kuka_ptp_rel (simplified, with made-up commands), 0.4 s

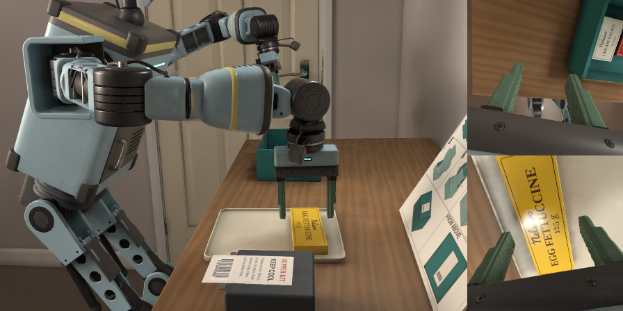R joints 113 56 -93 78 -90 85 -72, 568 -421 51, 0 0 -100, -100 -8 0, 76. L joints 145 59 -110 118 103 -74 55, 467 247 178, 17 -17 -97, -5 -98 17, 50. Torso joints 421. Base. Camera 584 -1270 390, -17 95 -26, 99 16 -5

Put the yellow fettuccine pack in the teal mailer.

R: PTP_REL {A1 -1.14, A2 -0.82, A3 -2.99, A4 -1.06, A5 0.28, A6 -4.02, A7 -0.18}
L: PTP_REL {A1 0.12, A2 0.01, A3 0.07, A4 -0.01, A5 0.07, A6 -0.10, A7 0.00}
